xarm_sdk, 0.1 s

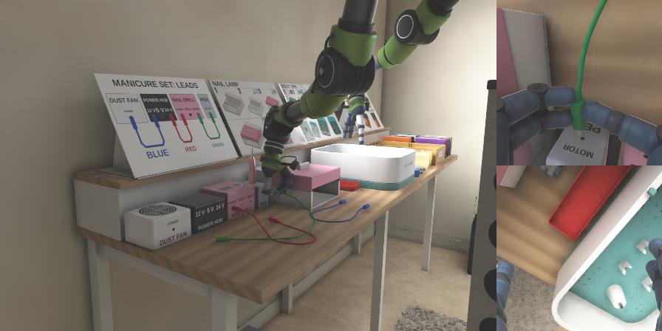R 658 -248 203, 5 0 -100, 92 -39 5, 126, tips 0 -75 146, 12 74 147, -12 74 147. L 534 170 53, 14 -31 -94, -31 89 -33, 5, tips 0 11 128, 12 -11 129, -12 -11 129. Base. Camera -458 824 355, 86 -47 -17, -48 -88 0
right.set_servo_cartesian([657.8, -248.4, 202.9, 177.3, -1.4, 67.3])
right.set_gripper_position(850)
right.move_thumb(0.0, -74.9, 145.6)
right.move_index(11.5, 73.8, 146.7)
right.move_middle(-11.5, 73.8, 146.7)
left.set_servo_cartesian([534.1, 170.1, 52.8, -160.5, 1.6, -160.2])
left.set_gripper_position(37)
left.move_thumb(0.0, 11.3, 127.5)
left.move_index(11.5, -11.1, 129.2)
left.move_middle(-11.5, -11.4, 129.5)
base.move(0.0, 0.0, 0.0)

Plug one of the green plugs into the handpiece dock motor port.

right.set_servo_cartesian([657.5, -248.2, 203.0, 177.4, -1.4, 67.3])
right.move_thumb(0.0, -74.8, 145.6)
right.move_index(11.5, 73.6, 146.7)
right.move_middle(-11.5, 73.6, 146.7)
left.set_servo_cartesian([545.1, 175.0, 33.9, -160.2, 1.7, -160.1])
left.set_gripper_position(0)
left.move_thumb(0.0, 1.4, 121.4)
left.move_index(11.5, -4.6, 126.2)
left.move_middle(-11.5, -4.0, 126.1)
base.move(0.1, 0.1, 0.0)
